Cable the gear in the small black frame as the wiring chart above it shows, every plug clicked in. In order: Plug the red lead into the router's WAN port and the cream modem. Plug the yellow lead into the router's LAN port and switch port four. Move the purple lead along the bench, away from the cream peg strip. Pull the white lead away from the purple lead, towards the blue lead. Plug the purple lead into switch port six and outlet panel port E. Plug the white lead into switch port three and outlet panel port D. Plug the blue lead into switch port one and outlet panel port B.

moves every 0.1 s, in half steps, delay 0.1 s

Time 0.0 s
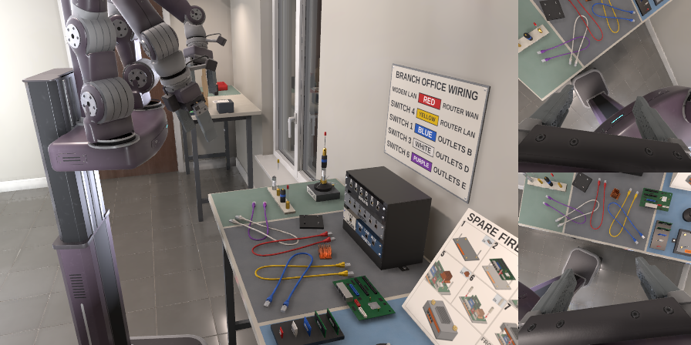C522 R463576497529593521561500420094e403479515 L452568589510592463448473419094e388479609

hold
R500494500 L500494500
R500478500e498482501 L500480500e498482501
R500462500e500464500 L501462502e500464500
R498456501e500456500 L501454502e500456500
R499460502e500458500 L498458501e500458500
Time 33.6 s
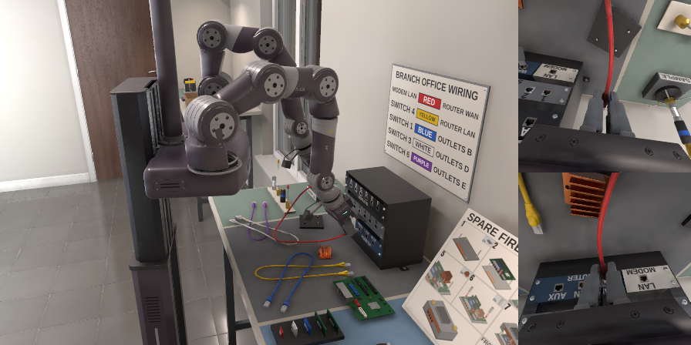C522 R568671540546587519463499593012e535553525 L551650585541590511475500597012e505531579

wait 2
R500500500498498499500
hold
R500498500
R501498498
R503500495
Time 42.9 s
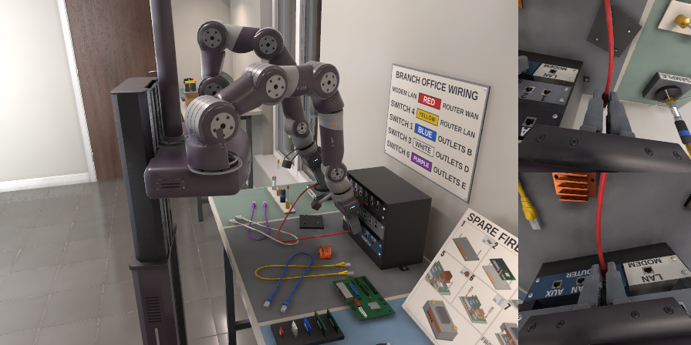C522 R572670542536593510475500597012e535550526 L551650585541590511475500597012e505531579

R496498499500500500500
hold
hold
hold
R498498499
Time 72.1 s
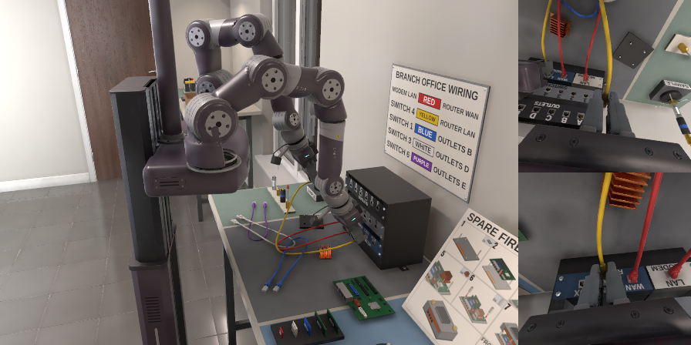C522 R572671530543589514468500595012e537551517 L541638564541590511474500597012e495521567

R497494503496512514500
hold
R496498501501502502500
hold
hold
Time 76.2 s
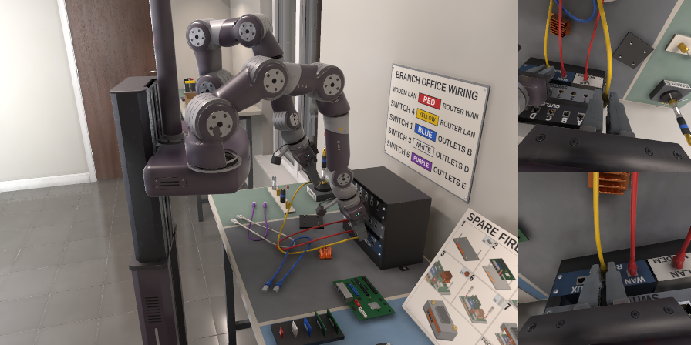C522 R575670532537593509475500597019e537550518 L542638564541590511474500597012e494521567

R500498500
R498496501
R487478498
R476458494
R473444493
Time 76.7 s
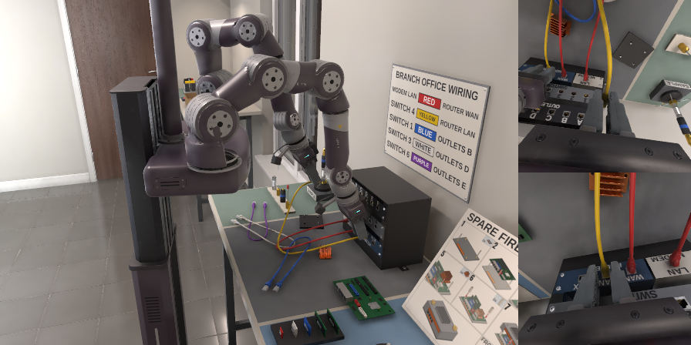C522 R573667531537593509475500597022e537548518 L542638564541590511474500597012e495521567

R477436492500500500510
R476424482
R474418468499502498500
R472434439501506496500
R474456414500510494500 L501498498
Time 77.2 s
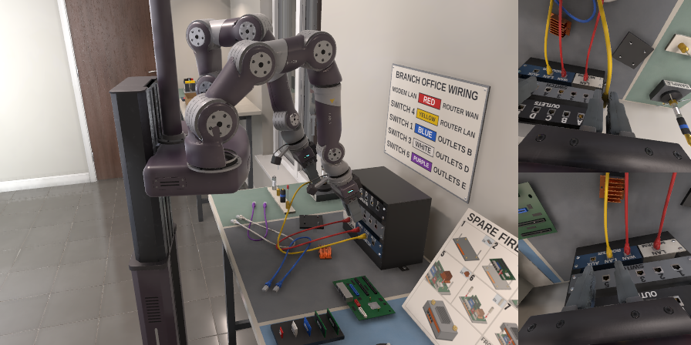C522 R567649526538592509476500597032e531530514 L542638564541590511474500597012e495521567

R474470401500512494500 L522504496499492504500
R475474399502512493500 L541510490498484507500
R477476396502512493500 L546518466498492507500
R479478398500512492500 L538522437498504507500
R477478403500512492500 L525512412499512502500
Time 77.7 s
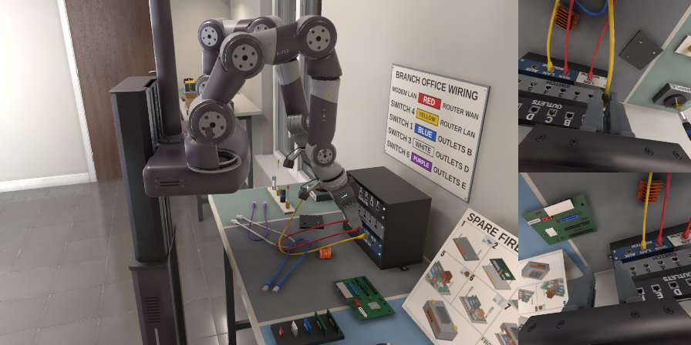C522 R560640496545589507487499599032e527520492 L551642557535593512469499595012e507524561

R476478409500510494500 L515500398499516498500
R479480425498508494500 L512486397501510496500
R485486448499508496500 L515482406500504494500
R492494473 L521498436498500494500
L524518468499498496500
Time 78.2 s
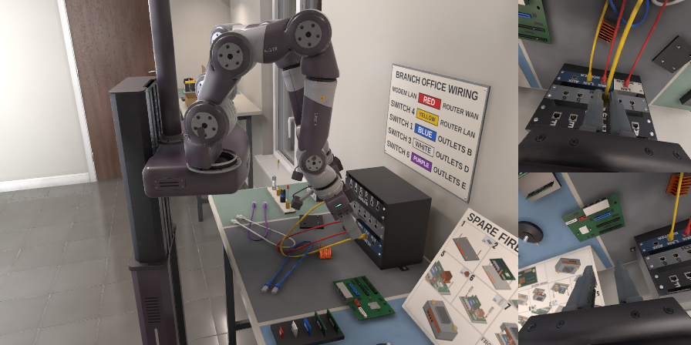C522 R556637480549587504493499600032e524518478 L556641534539592511475499597012e509525547

R501498502 L521532492e521534486
L518536503e523534492
L516534506
L512530505
L505518505
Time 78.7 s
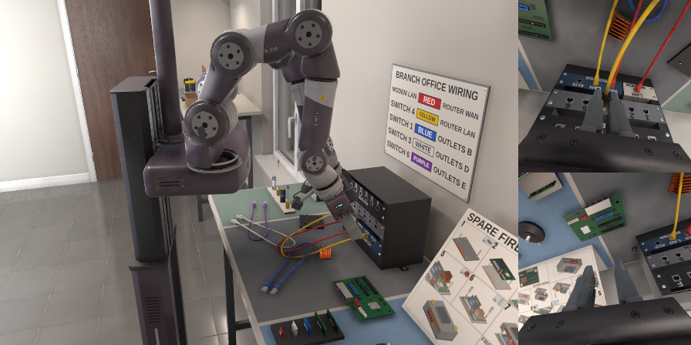C522 R557637479549587504493500600032e524518477 L562650532539591511474499597012e515533543

hold
hold
L497498503
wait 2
R499498502
R499498504
hold
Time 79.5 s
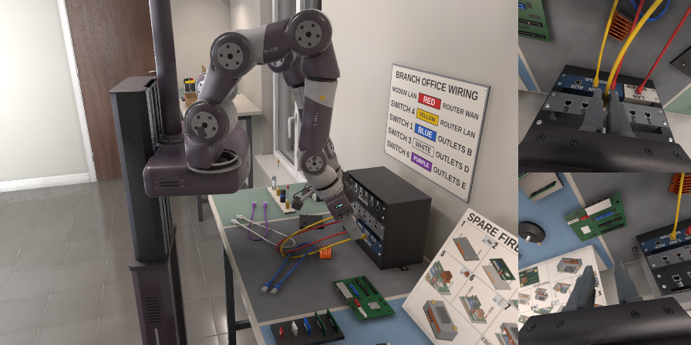C522 R557637479549587504494500600032e524518477 L562652533540591511475499597012e515536543

hold
hold
L501504504501504496500
L505510505502508491500
L508510506501508489500
L506510507501508489500
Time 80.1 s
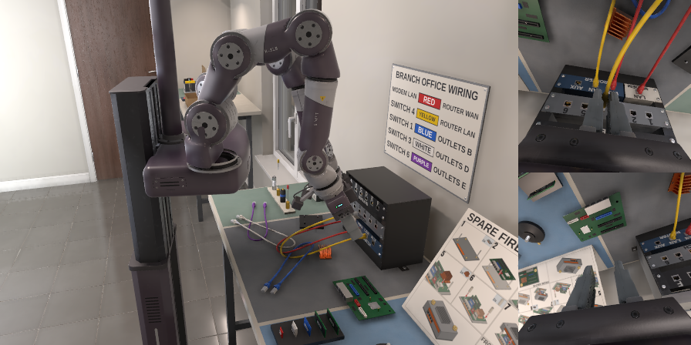C522 R557637479549587504494500600032e524518478 L563653533542590510477499597012e515538544

L506510507501508489500
L507510504501508489500
L507510504500506492500
L508508506500506492500
L510504506
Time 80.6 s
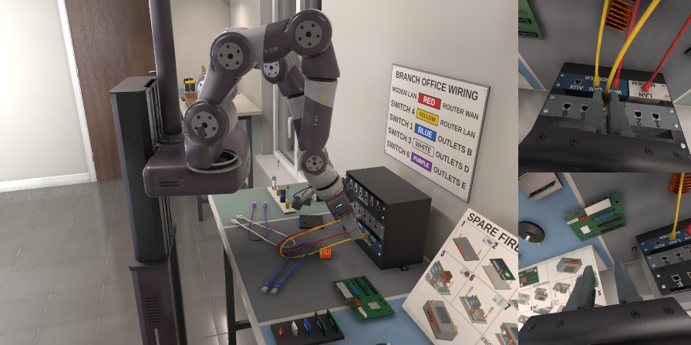C522 R557637479549587504494500600032e524518478 L565656534551586508484500599012e512544546

L512500505
L507498504
hold
L499498502
hold
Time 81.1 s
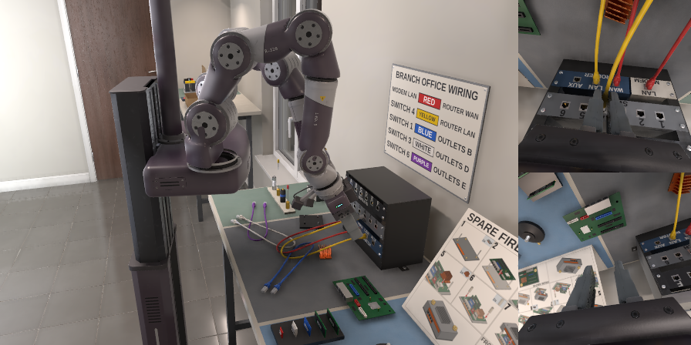C522 R557637479549587504494500600032e524518478 L568657535553585507486500599012e513545547

hold
L499498502500502500500
L501500502
hold
L501498502501500498500
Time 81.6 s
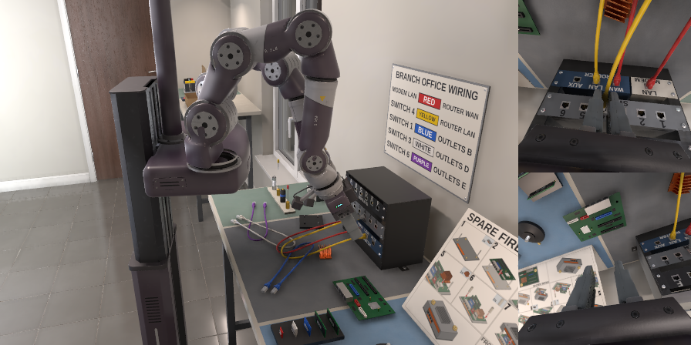C522 R557637479549587504494500600032e524518478 L568657535553585507487500599012e513546547

L499498504
L500500506500500500500
L500502506
L500502506
L500500506
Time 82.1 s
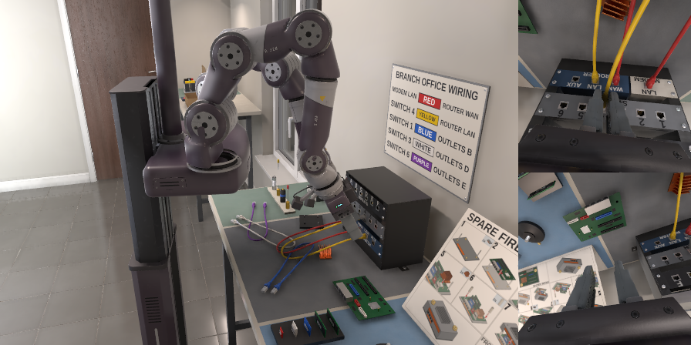C522 R557637479549587504494500600032e524518478 L569658536553584507487500599012e513546548

hold
L501498504500492506500
L500494500498486515500
L499494498497484519500
L499494498495484518500
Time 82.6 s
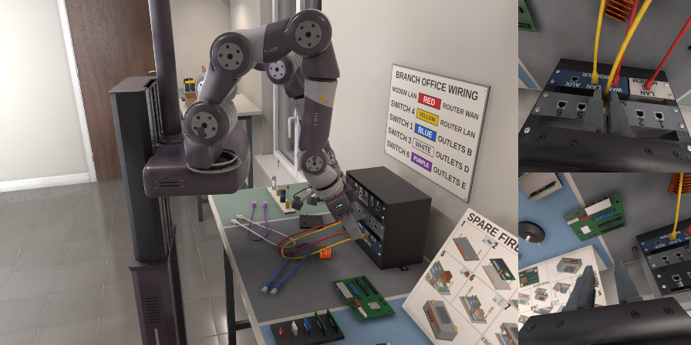C522 R557637479549587504494500600032e524518478 L569657536547588510481499598012e516544546

L498494499496490509500
hold
hold
hold
hold
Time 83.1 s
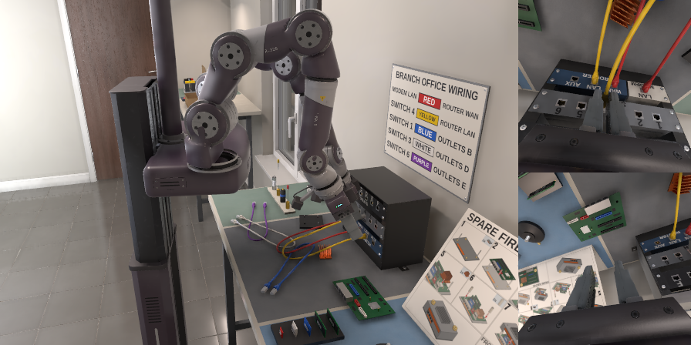C522 R557637479549587504494500600032e524518478 L569657535541591511475500597012e520542545

L502498501
L505498503
L505500505
L505500505
L505498505
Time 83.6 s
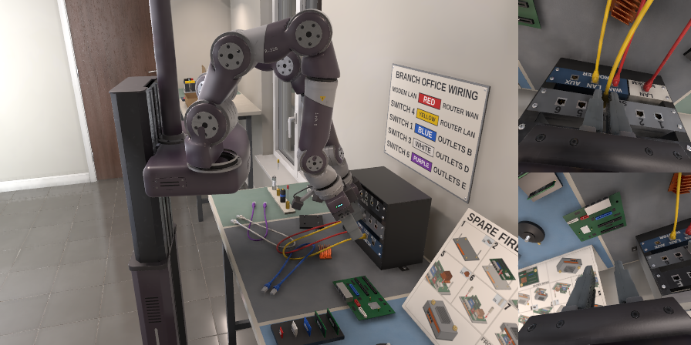C522 R557637479549587504494500600032e524518478 L571657535541591511475500597012e521542545

L505498505
L507498504
L507498504
L505498503
L505500505
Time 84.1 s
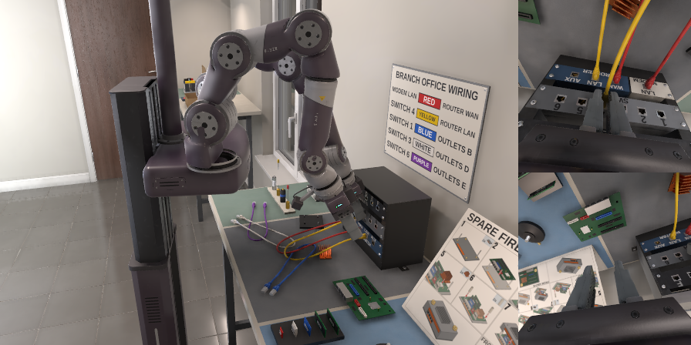C522 R556637479549587504494500600032e524518478 L572656536540591511475500597012e522542546

hold
hold
hold
L501500504500500500500
hold
L499502504
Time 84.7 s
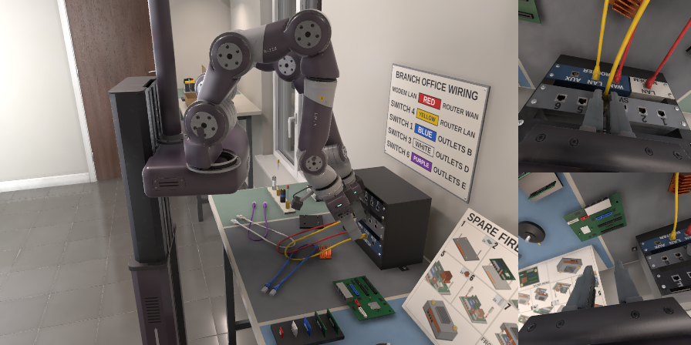C522 R557637479549587504494500600032e524518478 L572656536540591510475500597012e522542546

L497502503
hold
L494502502
L492502502
L488502501
